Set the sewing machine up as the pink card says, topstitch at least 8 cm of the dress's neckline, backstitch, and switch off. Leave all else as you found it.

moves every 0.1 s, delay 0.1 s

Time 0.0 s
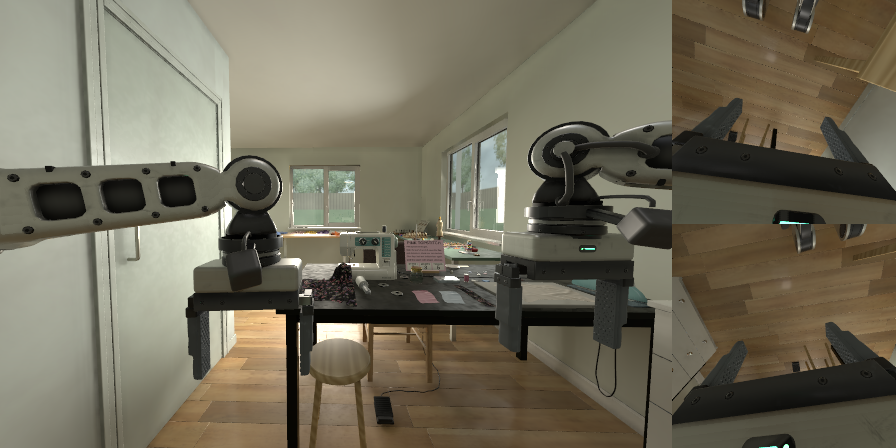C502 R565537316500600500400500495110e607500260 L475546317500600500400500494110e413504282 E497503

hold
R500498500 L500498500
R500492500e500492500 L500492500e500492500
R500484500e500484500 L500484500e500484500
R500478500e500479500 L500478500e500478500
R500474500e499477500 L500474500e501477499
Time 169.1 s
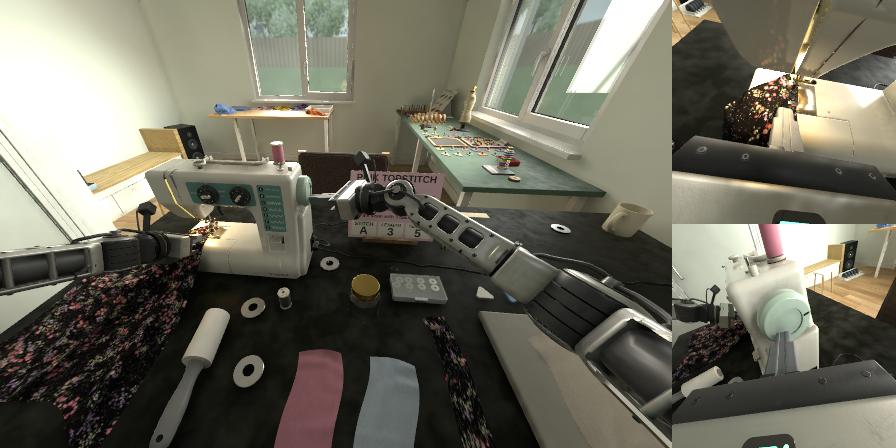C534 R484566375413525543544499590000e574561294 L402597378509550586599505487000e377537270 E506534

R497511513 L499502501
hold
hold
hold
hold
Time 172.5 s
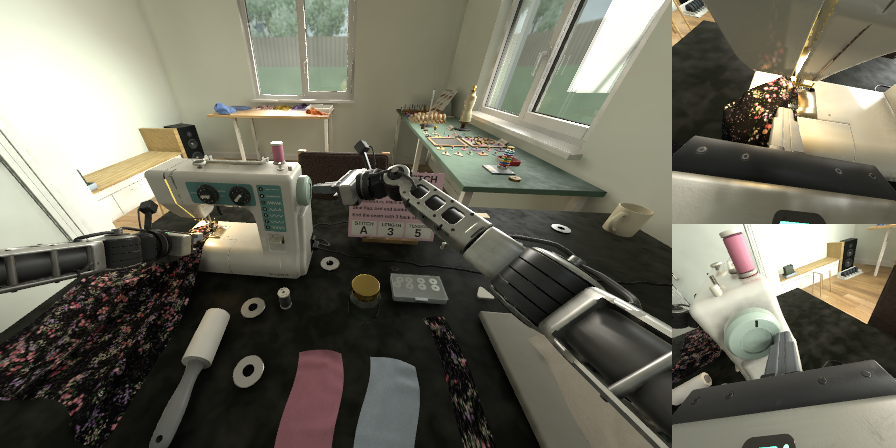C534 R485562386413526542544500590000e563555298 L402597379509550586599505487000e377537271 E506534

R493490475
R493502473
R493512476
R494521484
R495526493
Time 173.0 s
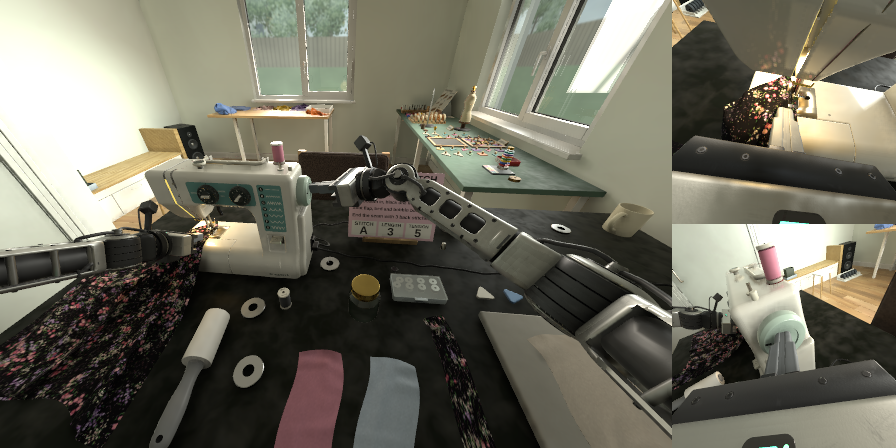C534 R484559376413525543545499589000e574557295 L402597379509550586599505487000e377537271 E506534

R496527504
R497524513
R498515520
R498506524
R498495523
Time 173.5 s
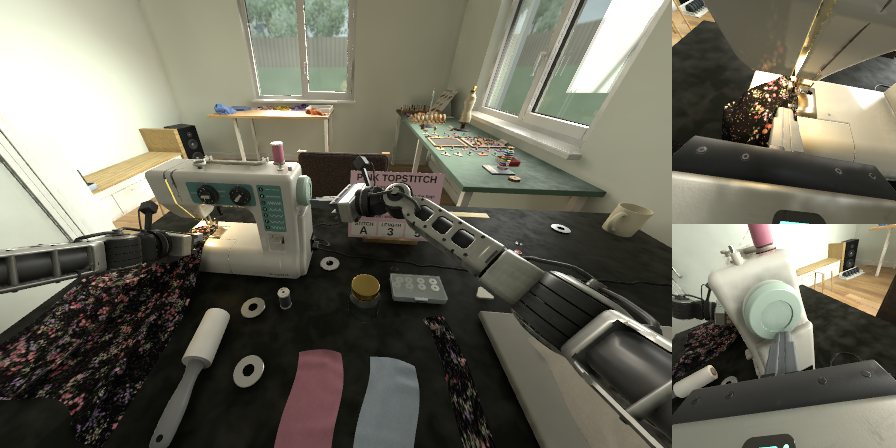C534 R484569379413525542543500590000e569562295 L402597379509550586599505487000e377537271 E506534

R498486520 L499502501
R497478512
R496473503 L499502501
R495474492 L500502501
R494478483 L500502501
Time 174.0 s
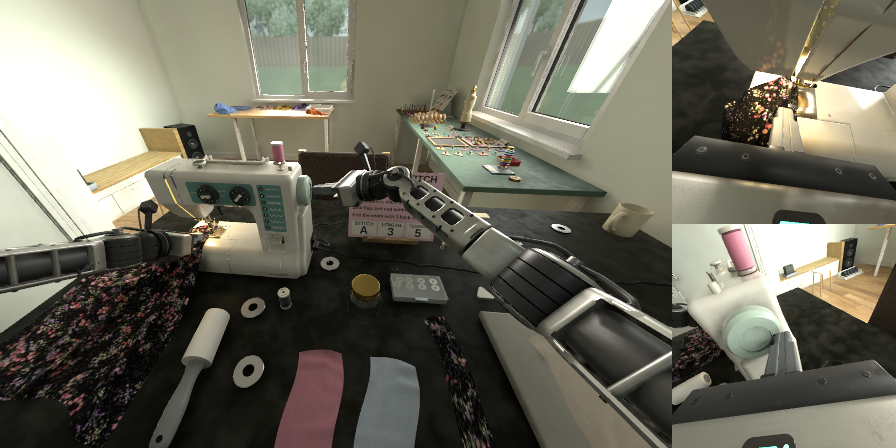C534 R485563386413526542544500590000e563555298 L402597379509550586599505487000e377537271 E506534

R493488476
R493498473 L499501501
R493510475 L499499500
R494518481 L499496497
R495525490 L497493490
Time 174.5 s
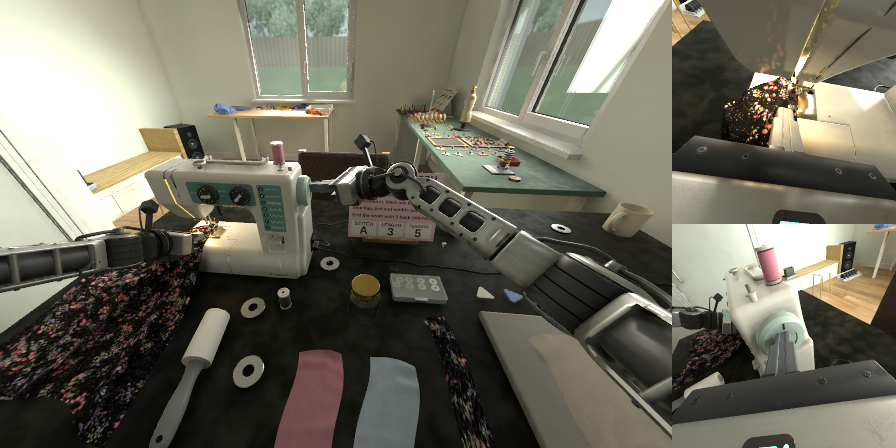C534 R484559377413525543545499590000e574556296 L402597380509550586599505487000e377536271 E506534

R496527500 L496493484
R497524511 L497496481
R498518519 L498499482
R498508523 L499500489
R498500523
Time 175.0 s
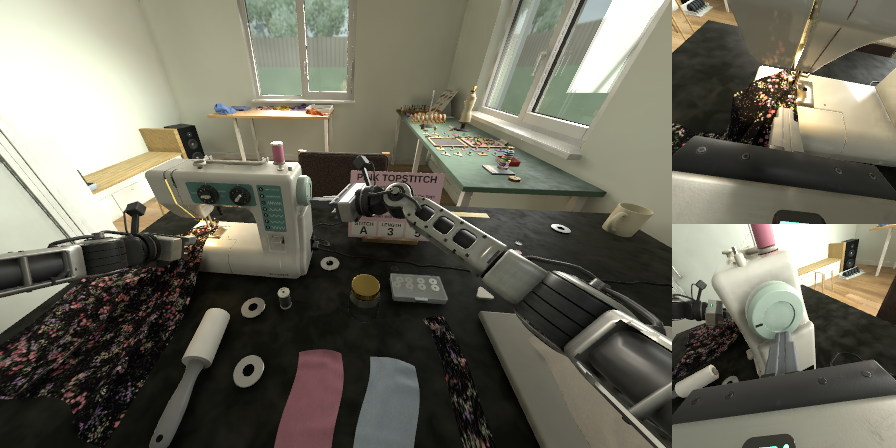C534 R484569379413525542543500590000e570562295 L401594372509550586599505487000e374535264 E506534

R497497516
hold
hold
hold
R498492507 L502506506
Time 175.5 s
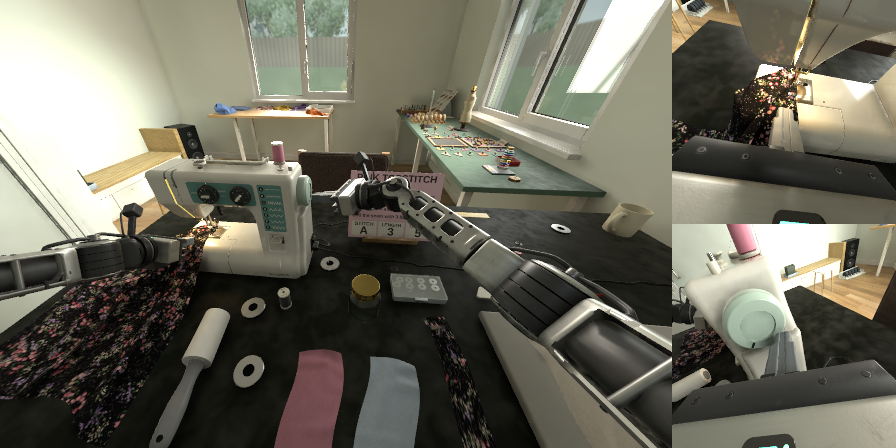C534 R484568384413525542543500590000e564559297 L401594371509550586599505487000e374535263 E506534

R498482510 L504510510
R497474505 L504510508
R495473495 L501506502
R494477485
R493484477 L499503499
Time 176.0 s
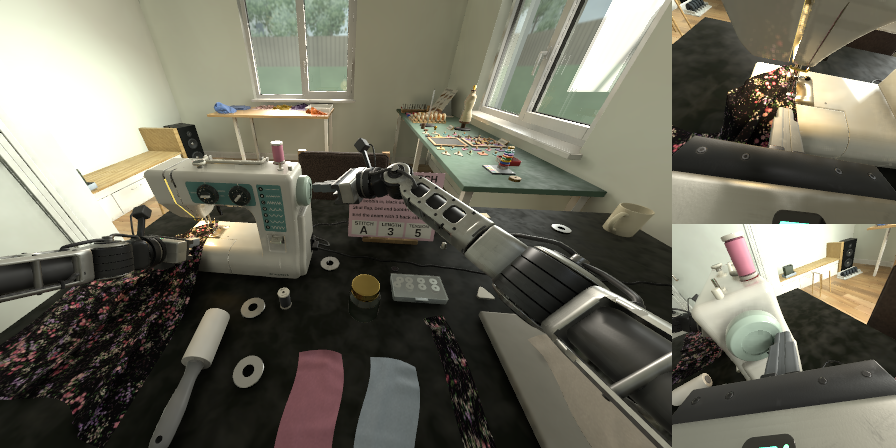C534 R485561386413526543544500590000e564555298 L403597373509550586599505487000e375536266 E506534

R492496474 L499503500
R492506474
R493517479 L499503501
R494524486
R495527497 L499503501
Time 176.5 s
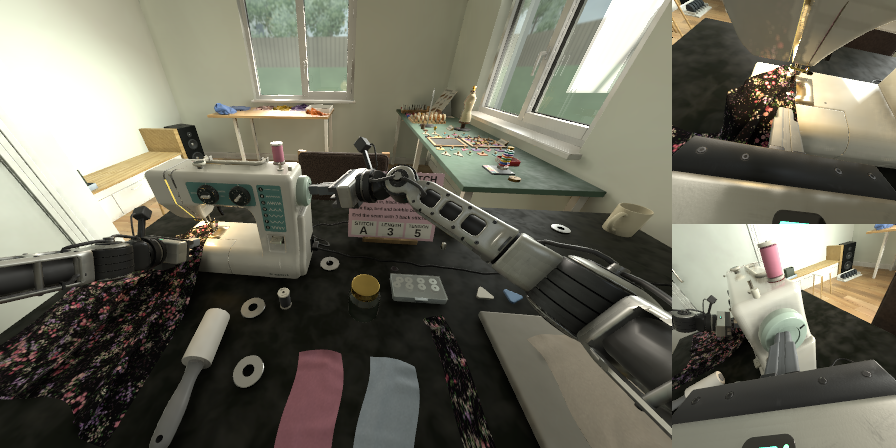C534 R484560376413525543545499590000e574557295 L403597374509550586599505487000e375537267 E506534

R496526507
R497519517
R498512523
R498501525 L498503500
R498491522
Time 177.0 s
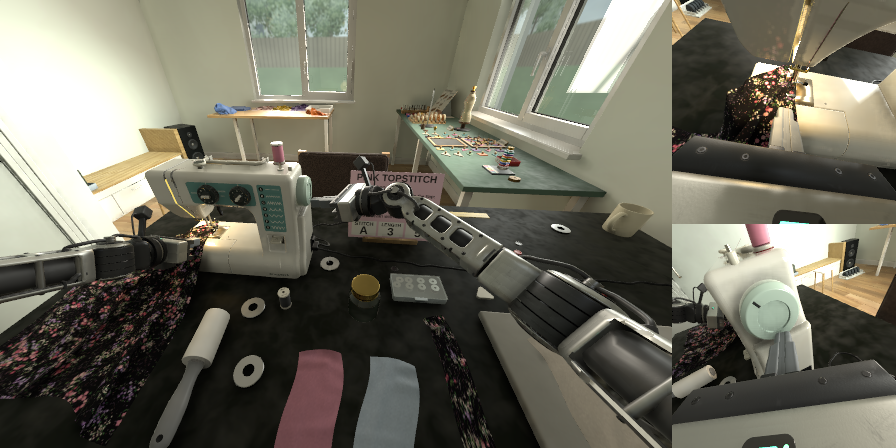C534 R484569380413525542543500590000e568562295 L403597374509550586599505487000e375537267 E506534

R497482516
R496476508
R495473498 L498503500
R494475488
R493482480
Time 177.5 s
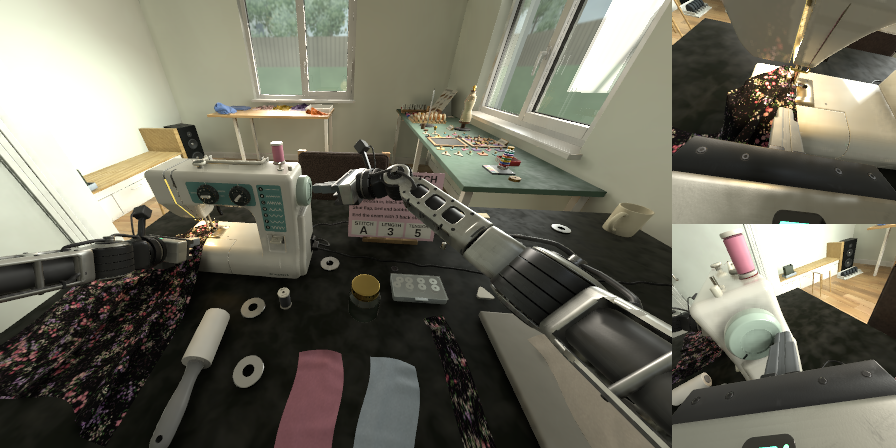C534 R485562386413526543544500590000e564555298 L403597374509550586599505487000e375537266 E506534

R492492474 L498503499
R492503473
R492514476 L498503500
R493522485
R494527494 L498503501
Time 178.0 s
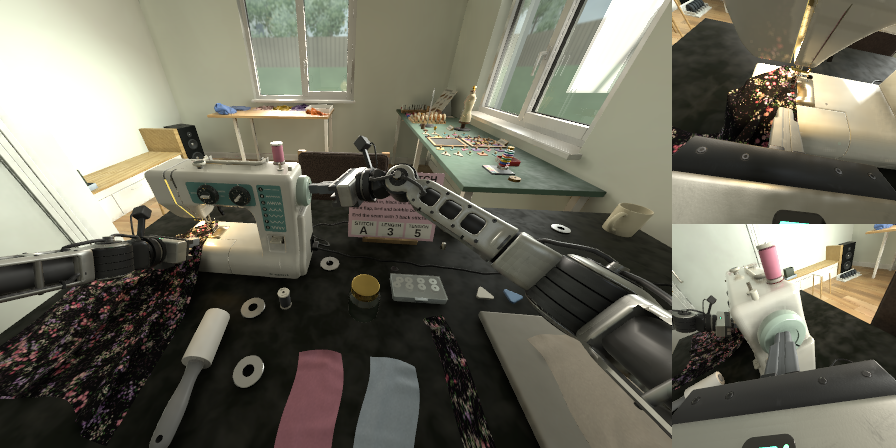C534 R484559376414525544545499589000e574557295 L402597374509550586599505487000e375537267 E506534

R496526505
R497522514
R497513521 L499502501
R498505524
R497494522
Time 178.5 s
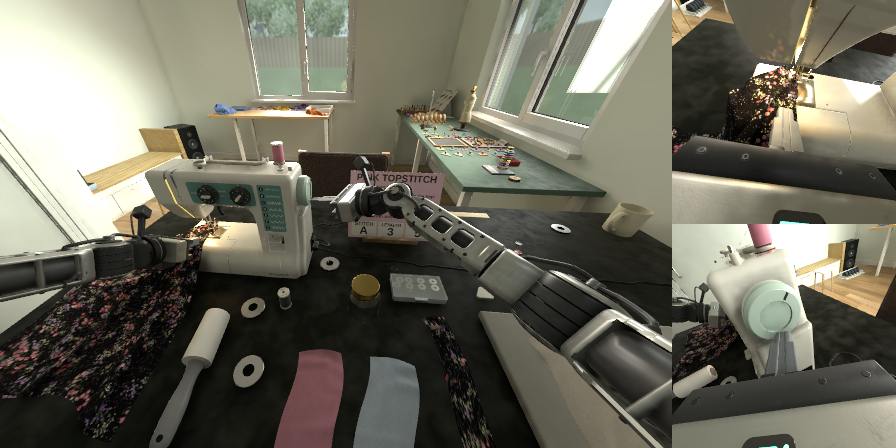C534 R484569380413525542543500590000e569562295 L402597374509550586599505487000e375537267 E506534

R497485518
R496478511
R495473502
R494474491
R493479482 L499503500
